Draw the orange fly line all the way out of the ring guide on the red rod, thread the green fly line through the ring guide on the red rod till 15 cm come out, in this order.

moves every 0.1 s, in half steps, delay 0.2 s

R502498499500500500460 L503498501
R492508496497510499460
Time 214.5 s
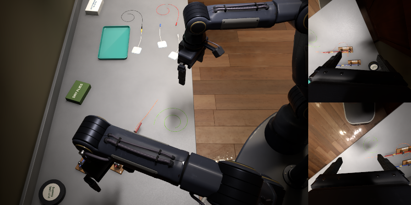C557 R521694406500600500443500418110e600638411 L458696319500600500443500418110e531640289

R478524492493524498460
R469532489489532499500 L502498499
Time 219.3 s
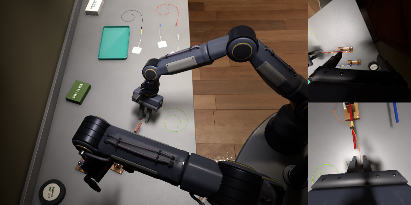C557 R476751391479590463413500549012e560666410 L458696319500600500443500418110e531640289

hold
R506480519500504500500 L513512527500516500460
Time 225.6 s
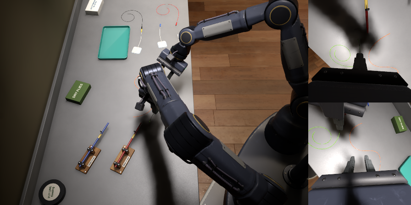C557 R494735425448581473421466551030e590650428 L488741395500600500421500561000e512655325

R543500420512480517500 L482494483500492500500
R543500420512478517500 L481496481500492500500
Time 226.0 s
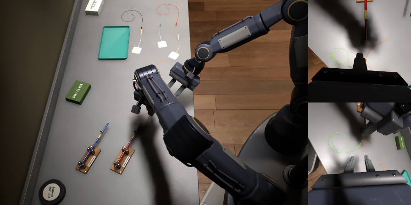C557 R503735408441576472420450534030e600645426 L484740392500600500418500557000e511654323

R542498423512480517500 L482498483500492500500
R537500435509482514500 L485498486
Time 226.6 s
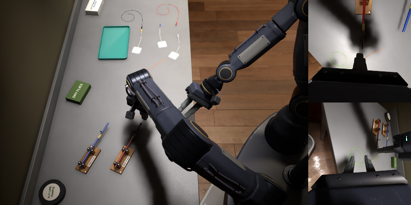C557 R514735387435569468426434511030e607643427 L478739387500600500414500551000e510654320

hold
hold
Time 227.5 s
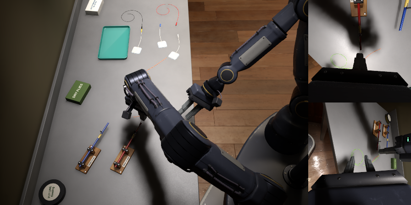C557 R514735386435569468425434510030e607643426 L476738387500600500419500558000e510655320

L496498489
L496498489
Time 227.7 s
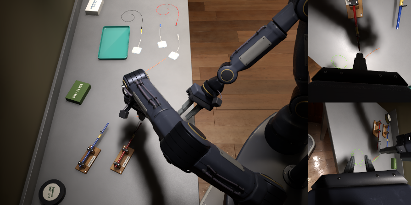C557 R514735386435569468425434510030e607643426 L476738386500600500422500562000e509655319

L496498489
L496498489
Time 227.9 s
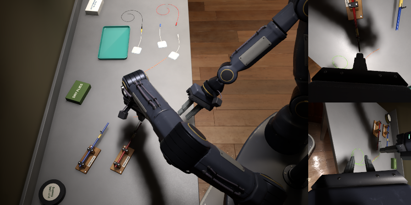C557 R514735386435569468425434510030e607643426 L475738385500600500422500563000e509655319

L499498492
hold
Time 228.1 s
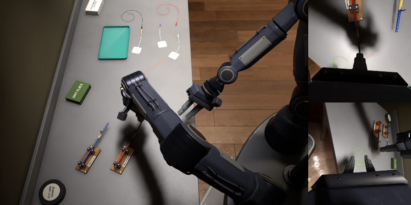C557 R514735386435569468425434510030e607643426 L474738384500600500422500563000e509655318

hold
hold
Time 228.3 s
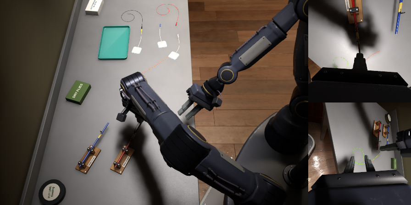C557 R514735386435569468425434510030e607643426 L474738383500600500422500563000e509655317

L496502489500504500500
L493504479500510500500
L494504475500512500500
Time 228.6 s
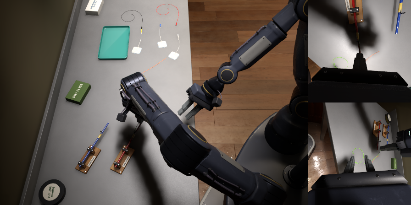C557 R514735386435569468425434510030e607643426 L474738383500600500422500562000e509655317

L494504477500512500500
L492504477500510500500
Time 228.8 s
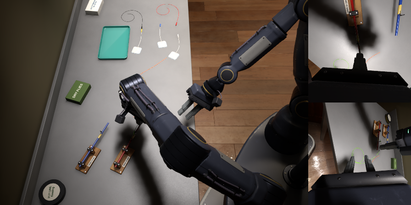C557 R514735386435569468425434510030e607643426 L473739381500600500424500565000e509655316

L492504477500510500528
L497502484
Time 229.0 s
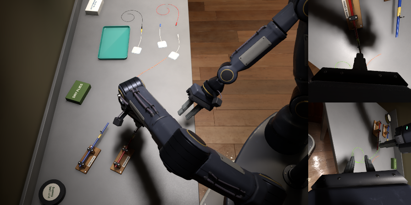C557 R514735386435569468425434510030e607643426 L472739378500600500427500569000e509655314

hold
hold
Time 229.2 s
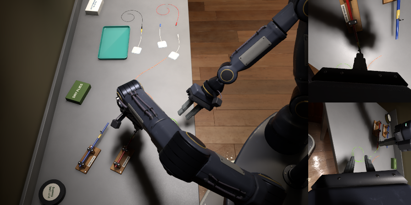C557 R514735386435569468425434510030e607643426 L471740376500600500430500571000e508654312

hold
hold
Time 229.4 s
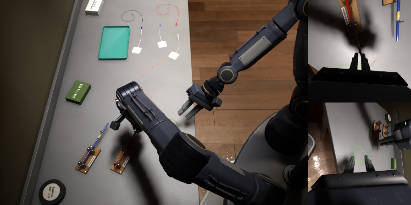C557 R514735386435569468425434510030e607643426 L471740375500600500430500572017e508654312

hold
hold
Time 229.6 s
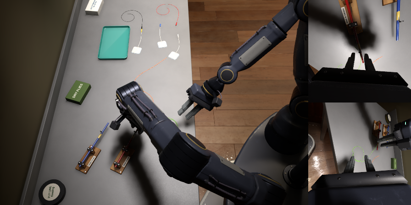C557 R514735386435569468425434510030e607643426 L471740375500600500430500572028e508654312

L501498497
L497500491500488500500
L492500484500476500500
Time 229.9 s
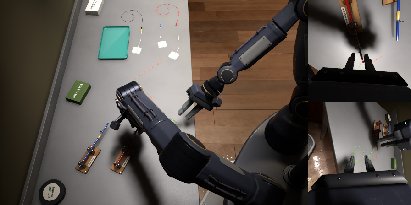C557 R514735386435569468425434510030e607643426 L471740375500600500430500572028e508654312

L491502480500470500500
L491502480500470500500
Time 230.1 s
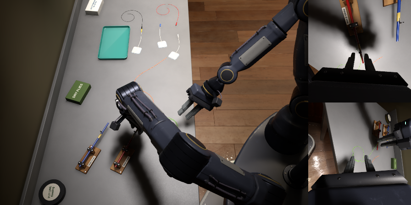C557 R514735386435569468425434510030e607643426 L471740375500600500428500569028e509654312

L492500482501470502500
L492500482501472502500e499500490
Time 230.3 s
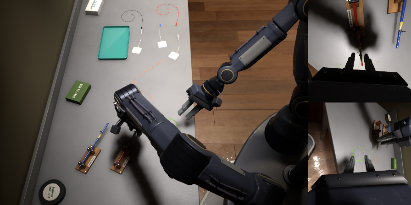C557 R514735386435569468425434510030e607643426 L469740373500600500420500561028e509654311

L496500489500482500500
L500500494
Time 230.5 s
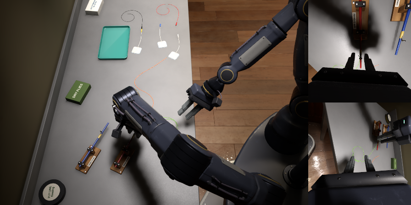C557 R514735386435569468425434510030e607643426 L468741371500600500414500551028e510653310

hold
L502498499500500500472
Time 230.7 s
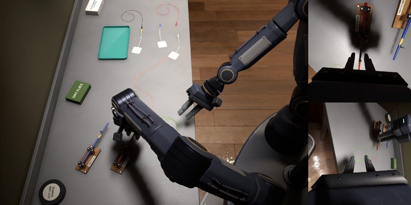C557 R514735386435569468425434510030e607643426 L467741369500600500410500544028e509653309

hold
hold
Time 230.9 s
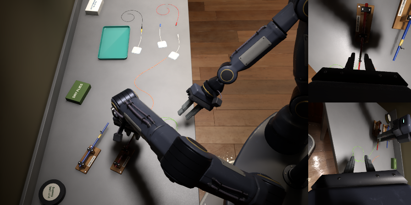C557 R514735386435569468425434510030e607643426 L468741369500600500410500544028e509653309

hold
hold
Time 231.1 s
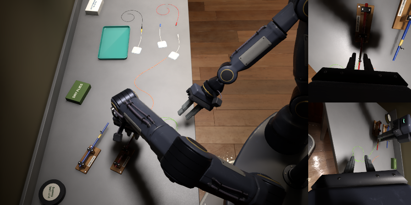C557 R514735386435569468425434510030e607643426 L467741369500600500410500544015e509653309

hold
hold
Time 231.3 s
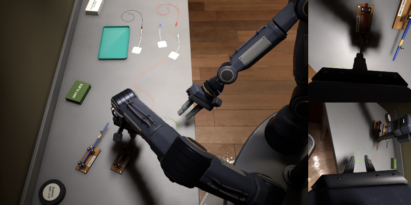C557 R514735386435569468425434510030e607643426 L467741369500600500410500544000e509653309

hold
L496490482500496500500
L492480463500492500500
L492478452500490500500
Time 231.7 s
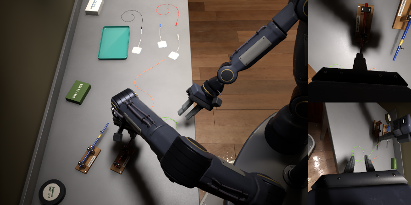C557 R514735386435569468425434510030e607643426 L467741369500600500410500544000e509653309

L498482450500486500500
L509492444500476500500
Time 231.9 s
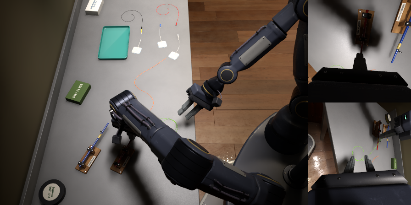C557 R514735386435569468425434510030e607643426 L466739365500600500409500541000e510652306

L519500437500468500500
L523508435498464501500
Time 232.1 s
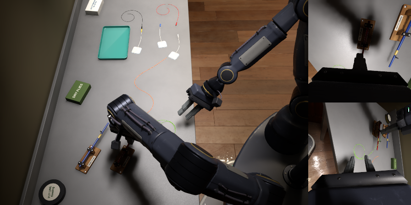C557 R514735386435569468425434510030e607643426 L466737360500600500407500537000e512650303

L522514440500464500500
L517524444500466500500
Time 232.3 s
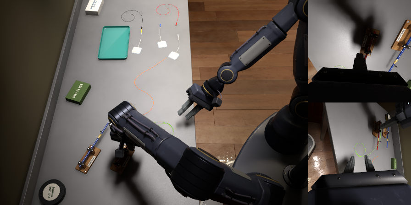C557 R514735386435569468425434510030e607643426 L468737353500600500403500525000e516648299

L513534443500468500500
L509542446500468500500
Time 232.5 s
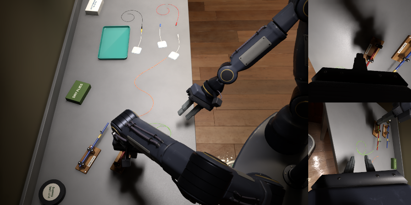C557 R514735386435569468425434510030e607643426 L470739346500600500401500512000e519646296

L507544451500470500500
L505528471500482500500
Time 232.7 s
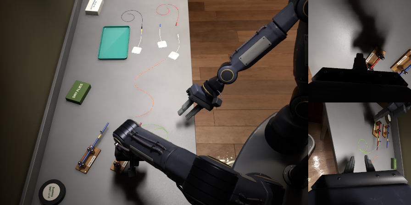C557 R514735386435569468425434510030e607643426 L471743340500600500400500499000e520645293

hold
hold
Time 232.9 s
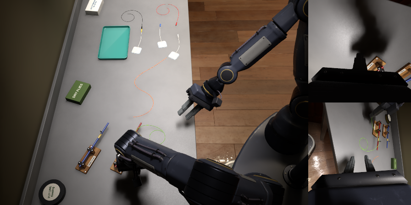C557 R514735386435569468425434510030e607643426 L472748335500600500401500487000e521645292

hold
hold
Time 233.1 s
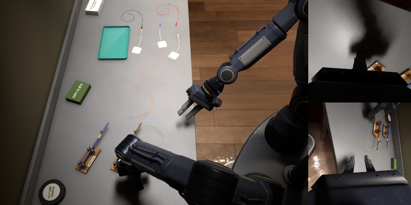C557 R514735386435569468425434510030e607643426 L472749334500600500401500485000e521645292

hold
hold
L501498502
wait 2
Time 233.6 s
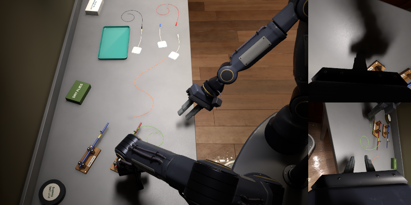C557 R514735386435569468425434510030e607643426 L472749334500600500401500485000e521645292

hold
L502498499500500500530
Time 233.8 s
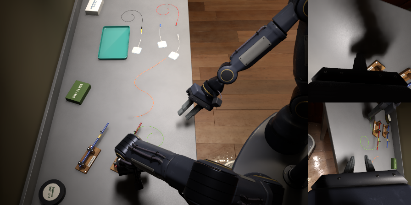C557 R514735386435569468425434510030e607643426 L472749334500600500401500485000e520645292

hold
hold
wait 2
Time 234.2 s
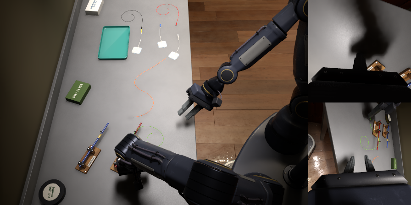C557 R514735386435569468425434510030e607643426 L471749334500600500401500485004e520645292

hold
R507492502 L503480501500500500520
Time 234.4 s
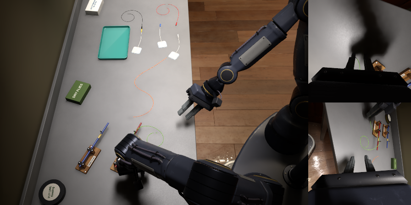C557 R514735386435569468425434510030e607643426 L471749334500600500401500485030e520645292

R516478505 L503444501
R523466505 L506420511
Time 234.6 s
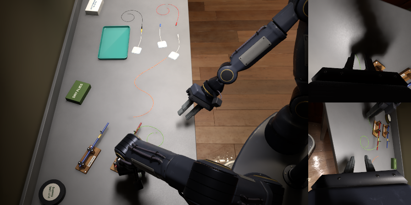C557 R515735386435569468425434510030e607643426 L472749334500600500401500485037e520645292

R525464504 L509416527
R523464507 L511420545
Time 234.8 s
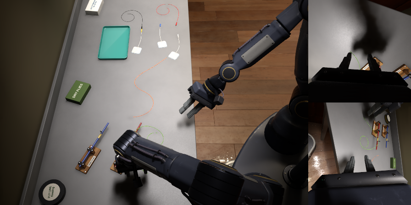C557 R516732386435569468425434511030e610642425 L472741334500600500401500485050e523644291

R523466507 L513424557
R523466507 L513426563
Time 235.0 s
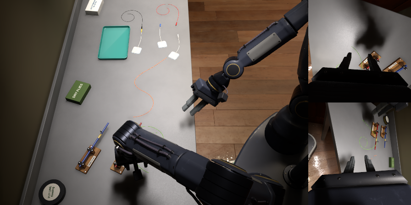C557 R519728387435569468425434510030e615640423 L473732338500600500401500485050e526642291

R523466507 L513428565
R518472504 L513442551
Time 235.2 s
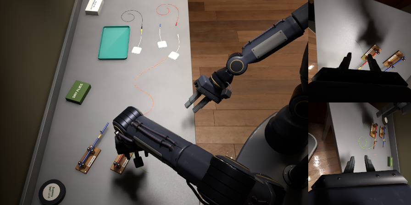C557 R521725388435569468425434511030e620638422 L474724345500600500401500485050e527641292

R509486501 L507474521
hold
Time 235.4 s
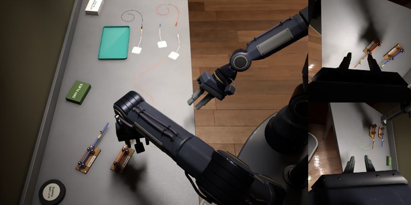C557 R524721389435569468426434510030e625637419 L475716352500600500401500485050e527641295

hold
hold
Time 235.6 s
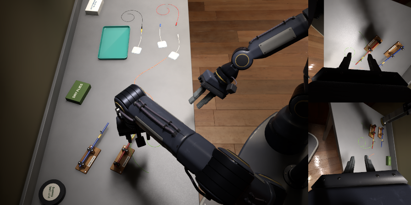C557 R524720389435569468425434510030e627637418 L476715353500600500401500485050e527641296

hold
hold
R503500501 L502498499
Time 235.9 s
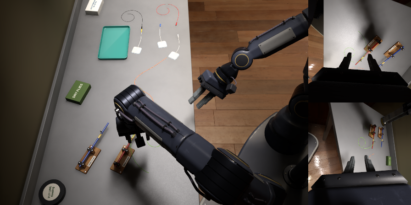C557 R524720389435569468425434510030e627637418 L475715353500600500401500485050e527641296

hold
hold
hold
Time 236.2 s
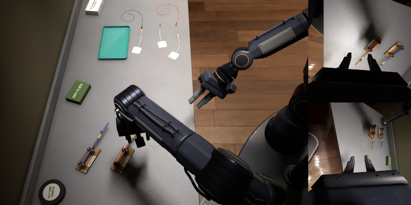C557 R524720389435569468425434510030e627637418 L475715353500600500401500485050e527641296

hold
hold
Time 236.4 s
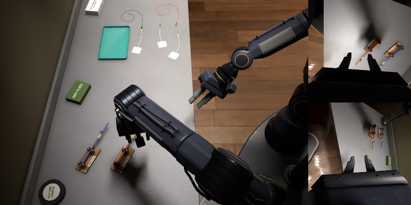C557 R524720389435569468425434510030e627637418 L475715353500600500401500485050e527641296

hold
hold
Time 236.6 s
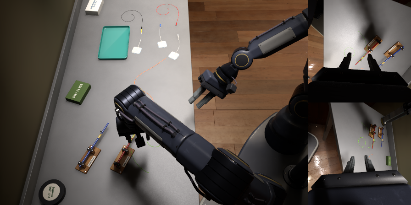C557 R524720389435569468425434510030e627637418 L475715353500600500401500485050e527641296

hold
hold
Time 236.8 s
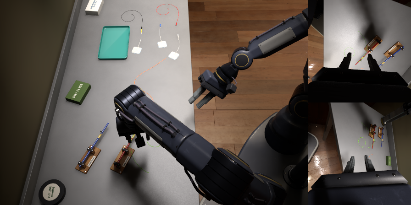C557 R524720389435569468425434510030e627637418 L475715353500600500401500485050e527641296

hold
hold
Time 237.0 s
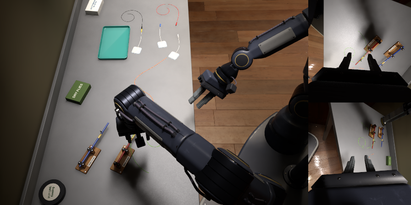C557 R524720389435569468425434510030e627637418 L475715353500600500401500485050e527641296

done
